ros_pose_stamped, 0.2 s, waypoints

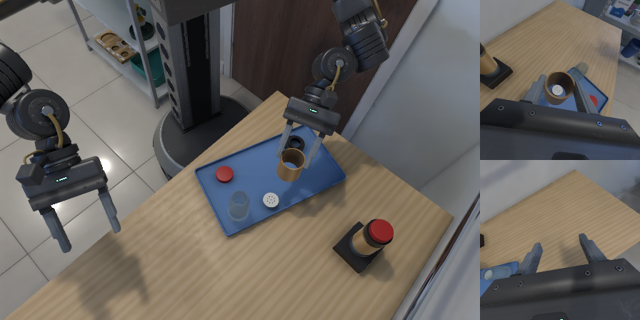R 534 -543 221, 75 -13 -64, -17 -98 0, 72. L 586 -126 165, 42 -70 -58, -86 -51 0, 54. Base. Camera 795 -454 776, -38 32 -87, 57 82 5
right_pose: {position: {x: 0.5335, y: -0.5430, z: 0.2210}, orientation: {x: 0.903, y: -0.080, z: 0.420, w: 0.035}}
right_gripper: {position: 0.0720}
left_pose: {position: {x: 0.5862, y: -0.1265, z: 0.1653}, orientation: {x: 0.772, y: -0.438, z: 0.400, w: 0.228}}
left_gripper: {position: 0.0536}
base: {forward: 0.0000, left: 0.0000, turn_left: 0.000}

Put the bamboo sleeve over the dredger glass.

right_pose: {position: {x: 0.5325, y: -0.5421, z: 0.2218}, orientation: {x: 0.904, y: -0.081, z: 0.418, w: 0.035}}
left_pose: {position: {x: 0.5737, y: -0.2151, z: 0.1853}, orientation: {x: 0.772, y: -0.436, z: 0.401, w: 0.228}}
left_gripper: {position: 0.0370}
